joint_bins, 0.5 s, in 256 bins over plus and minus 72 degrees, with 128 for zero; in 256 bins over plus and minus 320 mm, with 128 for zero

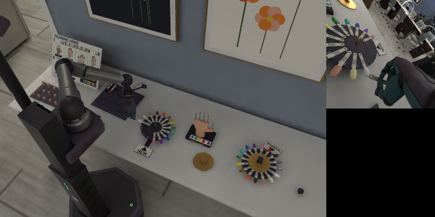R joints -55 96 -66 104 62 71 97, 382 -55 76, -3 3 -100, -72 -70 0, 0, tips 17 35 107, 19 55 107, 7 45 63, -10 43 56, -22 41 51. Torso joints 815. Base. Camera -384 -880 1501, 50 39 -78, 57 -82 -4

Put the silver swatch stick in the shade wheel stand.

148 133 129 121 131 128 131 0 128 128 128 128 128 128 128 128 128 128 128 128 128 128 128 128 128 128 128
